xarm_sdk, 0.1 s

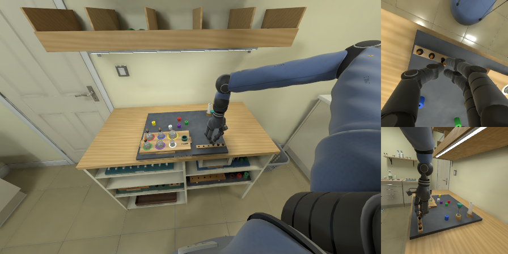R 605 -363 76, -7 9 -99, -4 100 9, 0, tips 0 -12 177, 15 10 178, -15 9 178. Base. Head -20 41. Camera 135 -38 674, 70 -26 -66, -34 -94 0
arm.set_servo_cartesian([605.2, -362.5, 75.7, 174.9, -3.7, -177.1])
arm.set_gripper_position(0)
arm.move_thumb(0.0, -11.6, 176.7)
arm.move_index(15.2, 10.1, 178.4)
arm.move_middle(-15.2, 8.7, 178.3)
base.move(0.0, 0.0, 0.0)
head.move(-20.2, 41.1)

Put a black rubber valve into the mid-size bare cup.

arm.set_servo_cartesian([615.7, -331.2, 96.3, 174.9, -3.8, -177.1])
arm.move_thumb(0.0, -2.6, 173.7)
arm.move_index(15.2, 3.1, 176.4)
arm.move_middle(-15.2, 5.7, 176.2)
base.move(0.0, -0.1, 0.0)
